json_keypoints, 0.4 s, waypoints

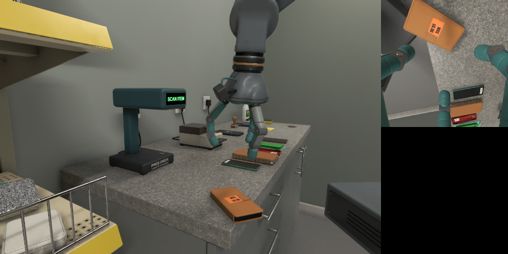R 186 397 138, 13 4 -99, 95 28 14, 85, tips 0 -50 146, 44 25 147, -44 25 147. Camera -279 528 248, 99 -6 -16, -6 -100 0
{"arm": {"points": [169.7, 391.8, 256.8, 136.1, 382.1, 130.6, 235.7, 411.1, 145.3], "thumb": [0.0, -50.2, 146.4], "index": [43.7, 25.3, 146.8], "middle": [-43.6, 25.4, 146.8]}}

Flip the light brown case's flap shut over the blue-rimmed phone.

{"done": true}
